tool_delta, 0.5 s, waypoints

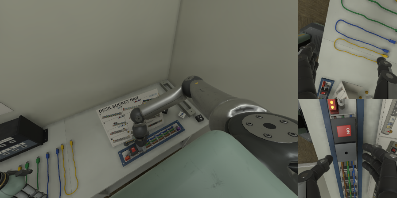R -51 769 257, -3 100 3, -49 -4 87, 63, tips 0 -41 145, 23 40 147, 0 40 146, -23 40 146. L -503 628 32, 1 100 0, -71 1 70, 126, tips 0 76 145, 23 -74 147, 0 -74 147, -23 -74 147. Base. Head -30 50. Camera 838, 0 77 64, 100 0 0

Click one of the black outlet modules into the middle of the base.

R389496478501501461508t500496500i500504500m500504500r500503500 L499500500500500500500i500500500m500500500r500500500 B500500500
